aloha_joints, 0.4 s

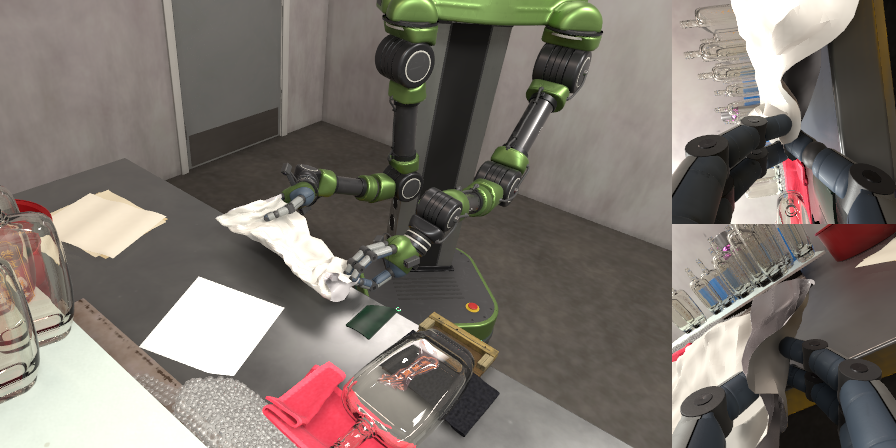R joints 67 -15 123 96 -59 36, 402 -576 796, 75 -66 -5, -60 -66 -44, 0, tips 0 -6 146, 12 5 148, -12 5 147. L joints -46 41 67 7 -61 -25, 617 -407 797, 43 -90 -8, 16 16 -97, 0, tips 0 8 145, 12 -3 146, -12 -2 147. Torso joints 335. Camera 1350 -570 1403, -83 13 -55, 11 99 7
[-0.796, 0.714, 1.161, 0.116, -1.067, -0.444, 0.00, 0.000, 0.008, 0.145, 0.012, -0.003, 0.146, -0.012, -0.002, 0.147, 1.163, -0.260, 2.152, 1.679, -1.038, 0.621, 0.00, 0.000, -0.006, 0.146, 0.012, 0.005, 0.148, -0.012, 0.005, 0.147, 0.335]

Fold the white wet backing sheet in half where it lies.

[-0.823, 0.755, 1.132, 0.032, -1.138, -0.346, 0.00, 0.000, -0.009, 0.136, 0.012, 0.009, 0.140, -0.012, 0.012, 0.139, 1.194, -0.130, 2.142, 1.481, -1.227, 0.693, 0.00, 0.000, 0.013, 0.136, 0.012, -0.011, 0.140, -0.012, -0.009, 0.140, 0.335]
